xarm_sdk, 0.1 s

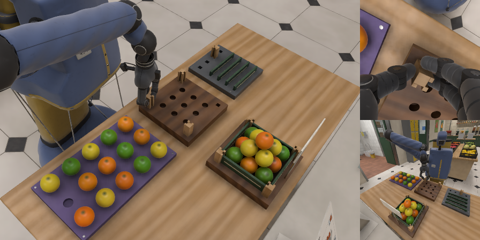R 469 -88 58, 0 8 -100, -25 97 8, 10, tips 0 -17 176, 15 10 175, -15 20 178. Base. Camera 914 -778 945, -26 58 -77, 87 49 8
arm.set_servo_cartesian([469.1, -88.0, 58.2, 175.6, 1.2, -165.9])
arm.set_gripper_position(56)
arm.move_thumb(0.0, -17.4, 175.9)
arm.move_index(15.2, 10.0, 174.9)
arm.move_middle(-15.2, 20.2, 178.3)
base.move(0.0, 0.0, 0.0)

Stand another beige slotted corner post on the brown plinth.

arm.set_servo_cartesian([469.6, -87.6, 57.2, 175.6, 1.3, -165.9])
arm.set_gripper_position(3)
arm.move_thumb(0.0, -11.5, 174.1)
arm.move_index(15.2, 10.4, 174.8)
arm.move_middle(-15.2, 10.0, 174.9)
